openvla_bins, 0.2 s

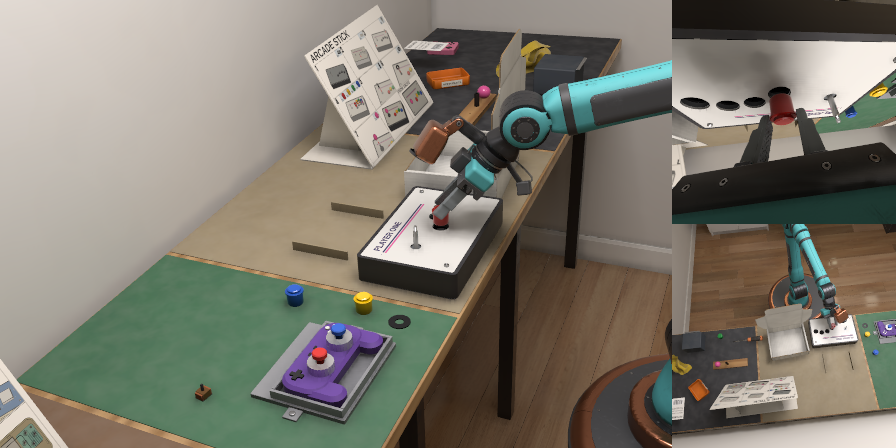R 197 -33 1500, -57 65 50, -16 50 -85, 32. Base. Camera 1680, -8 -87 -49

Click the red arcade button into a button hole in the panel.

128 134 132 128 128 128 65 128 128 128
